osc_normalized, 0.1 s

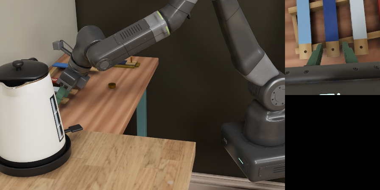R 724 -102 33, 46 -27 -85, -51 -86 0, 46. Camera 743 1129 620, -20 -88 -44, -97 23 -2

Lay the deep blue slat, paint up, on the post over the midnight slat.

[0.000, 0.000, 0.000, 0.000, 0.000, 0.000, 0.89]
